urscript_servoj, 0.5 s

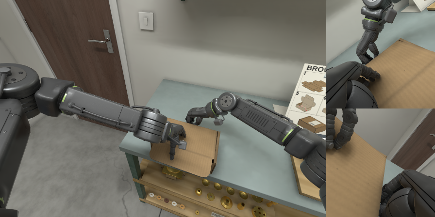R joints 69 30 -78 72 104 -52 -35, 587 -55 45, -10 16 -98, 40 91 10, 0, tips 11 38 102, 20 42 105, 3 44 105, -10 42 102, -23 44 92. L joints 100 32 -112 124 50 -56 92, 443 -2 103, -8 -17 -98, -94 34 2, 81, tips 13 12 103, 18 -90 104, 4 -94 104, -11 -92 101, -23 -89 85. Torso joints 674. Base. Head 7 42. Camera 138 10 550, 73 10 -67, 13 -99 0
servoj([1.2130, 0.5275, -1.3692, 1.2480, 1.8132, -0.9036, -0.6184]) # right
rq_move(255) # right
set_thumb([0.011, 0.038, 0.102]) # right
set_index([0.020, 0.042, 0.105]) # right
set_middle([0.003, 0.044, 0.105]) # right
set_ring([-0.010, 0.042, 0.102]) # right
set_little([-0.023, 0.044, 0.092]) # right
servoj([1.7394, 0.5540, -1.9462, 2.1653, 0.8690, -0.9792, 1.6143]) # left
rq_move(0) # left
set_thumb([0.013, 0.012, 0.103]) # left
set_index([0.018, -0.090, 0.104]) # left
set_middle([0.004, -0.094, 0.104]) # left
set_ring([-0.011, -0.092, 0.101]) # left
set_little([-0.023, -0.089, 0.085]) # left
set_torso([0.674])
set_base([0.000, 0.000, 0.0000])
set_head([0.1294, 0.7331])

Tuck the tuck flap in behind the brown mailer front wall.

servoj([1.2135, 0.5284, -1.3625, 1.2518, 1.8076, -0.9096, -0.6123]) # right
set_thumb([0.010, 0.039, 0.102]) # right
set_index([0.020, 0.041, 0.105]) # right
set_middle([0.003, 0.043, 0.105]) # right
set_ring([-0.010, 0.043, 0.102]) # right
set_little([-0.023, 0.045, 0.092]) # right
servoj([1.5168, 0.6241, -2.0055, 2.3183, 0.1064, -1.1317, 1.8821]) # left
set_thumb([0.013, 0.011, 0.103]) # left
set_index([0.018, -0.089, 0.104]) # left
set_middle([0.003, -0.091, 0.104]) # left
set_little([-0.023, -0.089, 0.086]) # left
set_torso([0.671])
set_base([0.000, 0.000, 0.0001])
